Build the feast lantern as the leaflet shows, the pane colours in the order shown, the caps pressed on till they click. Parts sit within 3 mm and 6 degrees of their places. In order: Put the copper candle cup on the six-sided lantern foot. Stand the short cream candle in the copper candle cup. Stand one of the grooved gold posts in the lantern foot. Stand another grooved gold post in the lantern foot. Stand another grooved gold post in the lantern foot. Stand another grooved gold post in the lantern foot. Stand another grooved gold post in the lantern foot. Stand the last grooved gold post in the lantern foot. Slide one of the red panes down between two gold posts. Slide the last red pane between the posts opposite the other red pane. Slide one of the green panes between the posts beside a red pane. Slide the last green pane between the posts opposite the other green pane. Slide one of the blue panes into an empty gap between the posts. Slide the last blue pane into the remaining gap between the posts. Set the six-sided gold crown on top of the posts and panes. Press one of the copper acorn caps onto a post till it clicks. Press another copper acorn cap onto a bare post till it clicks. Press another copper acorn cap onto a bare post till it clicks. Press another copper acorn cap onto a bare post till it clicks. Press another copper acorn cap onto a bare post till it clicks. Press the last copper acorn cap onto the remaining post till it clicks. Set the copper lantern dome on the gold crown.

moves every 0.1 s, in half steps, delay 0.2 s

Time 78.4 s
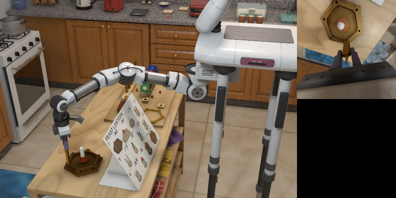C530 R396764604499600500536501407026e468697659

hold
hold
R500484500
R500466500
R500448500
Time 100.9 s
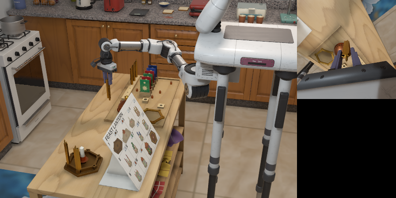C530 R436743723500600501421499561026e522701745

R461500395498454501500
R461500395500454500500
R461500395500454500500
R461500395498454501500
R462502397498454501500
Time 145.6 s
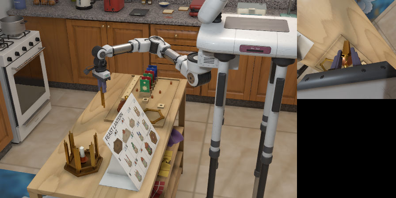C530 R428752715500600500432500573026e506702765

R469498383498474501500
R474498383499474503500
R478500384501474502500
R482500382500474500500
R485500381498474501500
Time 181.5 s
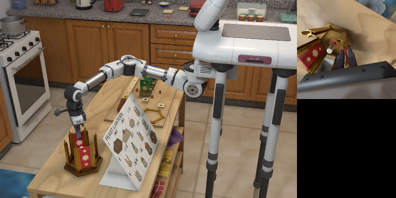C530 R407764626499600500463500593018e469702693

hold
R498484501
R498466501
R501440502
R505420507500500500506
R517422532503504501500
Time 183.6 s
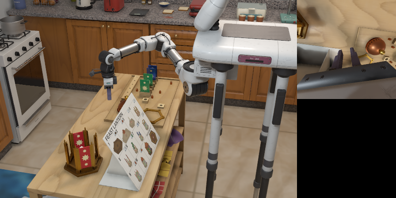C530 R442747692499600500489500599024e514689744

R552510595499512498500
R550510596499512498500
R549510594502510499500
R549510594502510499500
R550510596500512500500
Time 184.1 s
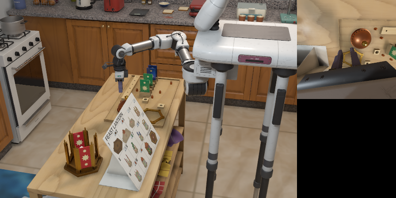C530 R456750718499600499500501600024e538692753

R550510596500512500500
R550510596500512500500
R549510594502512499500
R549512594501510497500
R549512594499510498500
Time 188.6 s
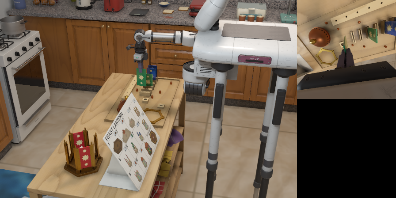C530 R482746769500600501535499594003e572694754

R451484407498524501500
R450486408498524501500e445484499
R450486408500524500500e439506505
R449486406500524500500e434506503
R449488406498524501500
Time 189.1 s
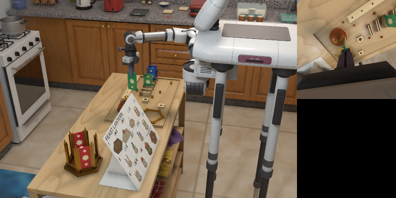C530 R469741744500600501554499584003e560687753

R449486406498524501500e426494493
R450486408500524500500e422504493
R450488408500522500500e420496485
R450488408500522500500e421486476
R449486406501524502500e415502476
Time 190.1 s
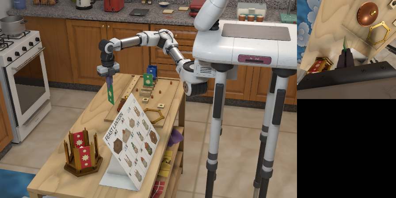C530 R441733693500600500585500552003e518685744

R449488406500524500500e421498439
R449488406501524502500
R449486406499522503500
R449488406499522503500
R449488406500524500500
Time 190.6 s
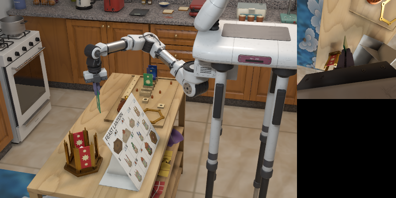C530 R427730667500600501595500532003e496684728

R449488406500524500500
R449486406501524502500
R449488406501524502500
R447490407499524503500
R447494407499524503500
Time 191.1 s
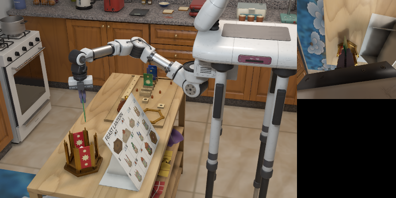C530 R413726642500600500599500510003e481682705

R448496409501522502500
R453502418501520502500
R461510430501518502500
R472518453499512503500
R483520474498506501500
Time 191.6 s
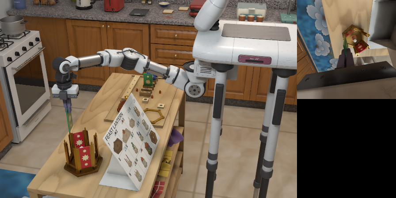C530 R400725618500600500599500489003e471685675

R493514492
hold
hold
hold
hold
hold
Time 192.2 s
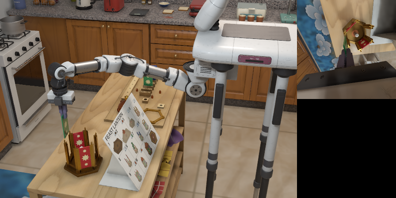C530 R397729613499600500599501485003e469688665

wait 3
R500510500502500499500
R500518500
R500522500
R501520502501500502500
R500516500
R500512500
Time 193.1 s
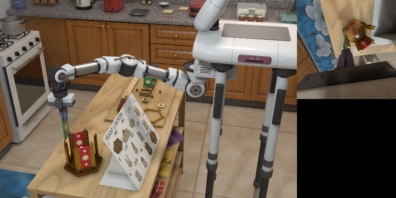C530 R397732613499600501599501485003e469689666

R500512500
R501512502
R500508500
hold
hold
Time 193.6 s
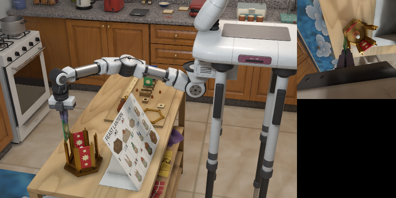C530 R397736613499600501599501485003e469691668

hold
R500514500
R500530500
R500550500
R501564502
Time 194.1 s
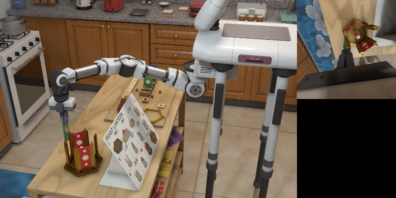C530 R397738613499600501599501485003e468691668

R501572502
R500572500
R499568498
R500562500
R501546502
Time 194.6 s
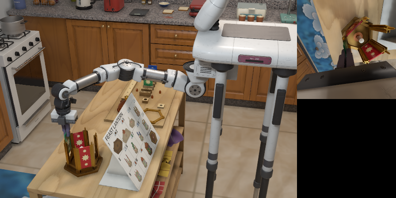C530 R397756613499600501599501485003e466698671

R500528500
R500512500
hold
hold
R500504500499500498515
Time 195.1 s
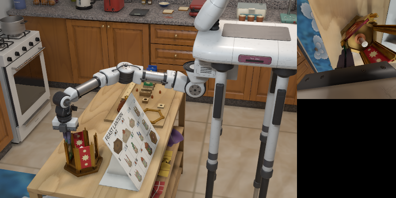C530 R397764613498600501599502485003e465703673

hold
hold
hold
hold
hold
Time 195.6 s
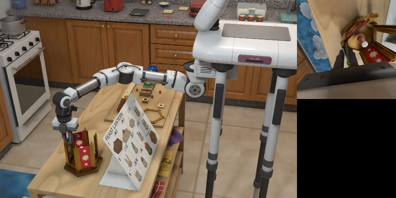C530 R397765613499600500599501485018e465703673

hold
hold
R500484500
R500464500
R500436500
R503420507502498499506
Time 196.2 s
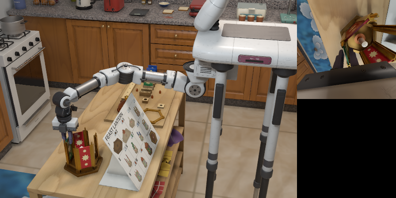C530 R397763613499600500599501485018e466703673

R519422536502492499500
R533438564500486500500
R543460588500482500500
R550480596500478500500e532480615
R553494597499478498500
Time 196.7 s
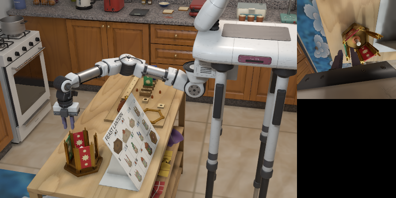C530 R401745620499600501600501491024e469692680

R552502600499478498500
R552508600499478498500
R553508599499478498500
R553510599501476497500
R552510600501476497500
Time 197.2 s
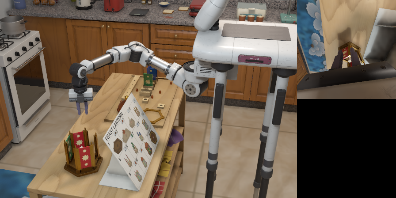C530 R414743646498600500599502511024e480688709

R552510600499478498500
R551508598499478498500
R551510598500478500500
R551510598500478500500
R551508598499478498500
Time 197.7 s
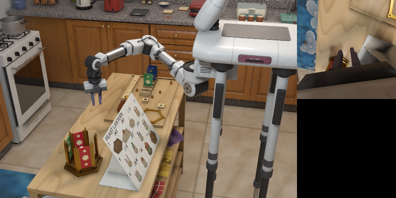C530 R428745673499600501595501531024e497689732

R550508596499478498500e578520553
R550508596502478499500e578524548
R551508598502478499500e582518542
R549508599500478500500e582516536
R549510599499478498500e582520531
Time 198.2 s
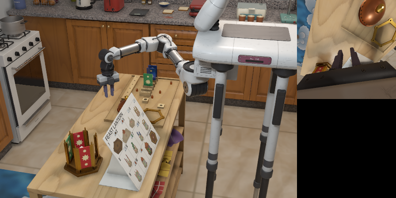C530 R442748699499600500586501550024e519693747

R550508596499478498500e580520526
R550508596500478500500e577520520
R549508599500478500500e578518516
R549508599502478499500e572520512
R548508597502478499500
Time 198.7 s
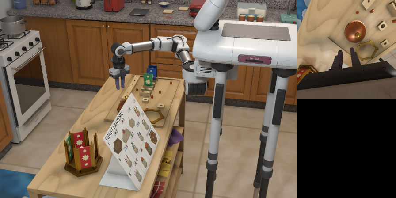C530 R455750726499600500574501567024e541698755

R548508597500478500500
R551510598500478500500
R551508598500478500500
R549508599502478499500
R548508597502478499500
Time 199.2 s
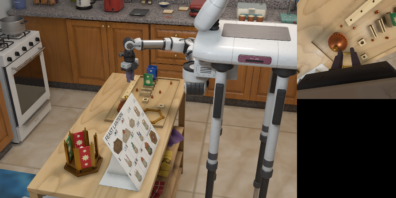C530 R469752753500600500559500581024e559704757

R548510597500478500500
R549510599500478500500
R549514599500478500500
R547518595502478499500
R544522586502480499500
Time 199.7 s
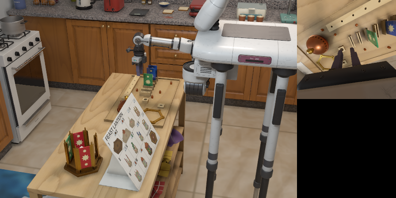C530 R482755779500600500541500591024e570707757

R537524574501484502500
R526528552501490502500
R514526529502494499500
R505516511
hold
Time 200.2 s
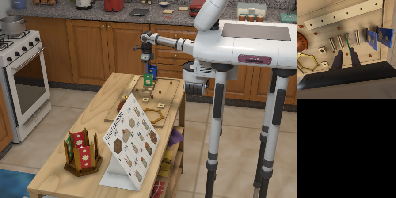C530 R493761800499600499526501597024e573711757

R500500500500500500500
hold
hold
hold
hold
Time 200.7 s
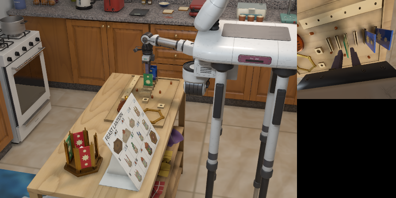C530 R494763802500600500524500597024e572712757

R503514501
R503530501503500501500
R503536501
R500534500
R500520500
hold
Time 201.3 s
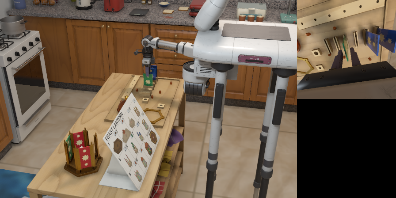C530 R495769802500600501524499597024e574714757

R500500500
R500500500500500500476
hold
hold
hold
hold
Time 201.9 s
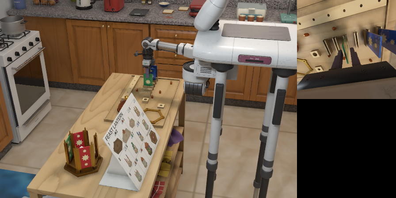C530 R495771802500600501524499597018e574716757

hold
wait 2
R500484500
R500464500
R500436500
R497414493500498500500
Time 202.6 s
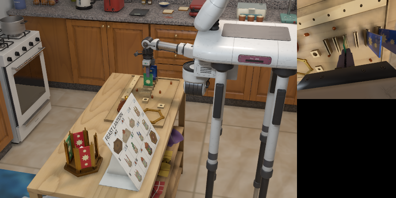C530 R495769802500600501524499597003e574715757

R488410466499490498500e494458496
R477418434499482498500e498464494
R469438409500478500500e500472496
R468454394500474500500e500472496
R465470387497472499500e494454491
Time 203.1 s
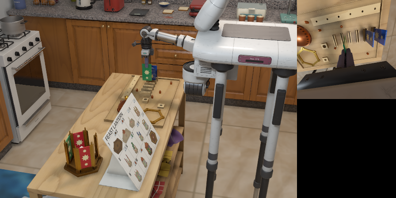C530 R492749795500600501517499598003e573705756

R461478384497472499500e490454491
R462482381498472501500e481474497
R462484381498472501500
R461486384498470501500
R461486384498470501500
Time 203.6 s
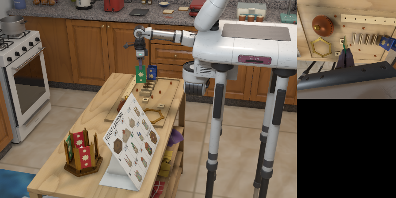C530 R482740765500600501492499600003e571696754

R461484382500472500500
R461484384499472498500
R461486384497472499500
R461486384498472501500
R461484384500470500500e417492493
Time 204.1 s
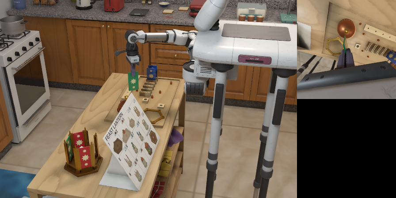C530 R471736733500600501466499594003e558691754

R461484384500470500500e407498488
R462486386498472501500e406494480
R462484386498472501500
R461484384500472500500
R461484384500472500500
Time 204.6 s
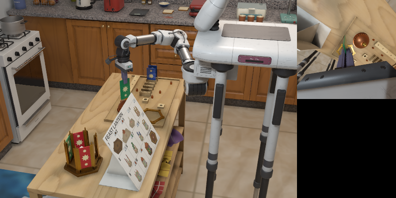C530 R461732702500600501442499582003e535688751

R459484385498472501500
R460484387498472501500
R462484386500472500500
R461484384500470500500
R461484384499470503500
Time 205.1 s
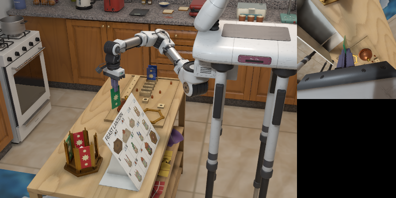C530 R450727670500600500423500564003e509683738

R460486387499472503500
R459486385498472501500
R459488385500472500500
R459492385501472502500
R460500387499472503500
